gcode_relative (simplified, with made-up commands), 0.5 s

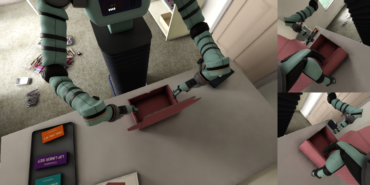R 502 -138 896, 5 0 -100, 0 100 0, 61, tips 13 2 104, 17 76 105, 4 76 105. L 498 148 896, 5 0 -100, 0 100 0, 61, tips 13 -3 104, 18 -76 106, 3 -76 105. Base. Camera 656 -141 1473, -38 15 -91, 36 93 0

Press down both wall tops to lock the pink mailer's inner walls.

T1 G91 G1 X1.2 Y-5.2 Z-4.9 A0.0 B0.1 C0.5 S61.1
T2 G91 G1 X-2.2 Y5.1 Z-5.0 A-0.4 B0.3 C1.0 S60.6
